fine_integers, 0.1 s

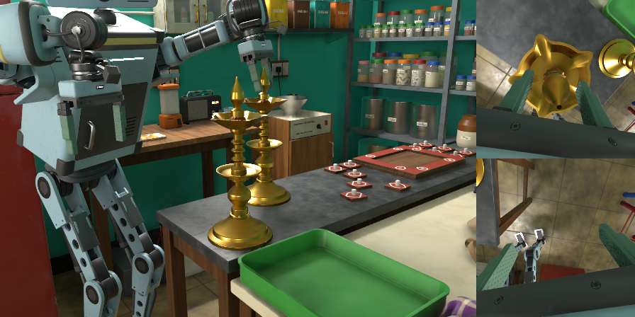R 477 -398 265, 0 0 -100, 0 -100 0, 110. L 578 102 328, 25 0 -97, 2 -100 0, 58. Base. Camera 1151 -949 449, -51 82 -26, 85 53 -2
47699,-39832,26470,-31394,0,-65,11000,57824,10215,32812,-31152,-280,-3892,5783,0,0,0

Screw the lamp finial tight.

47683,-39831,26485,-31392,0,-68,11000,57563,10263,33717,-30583,-4163,-3549,5783,1,6,0
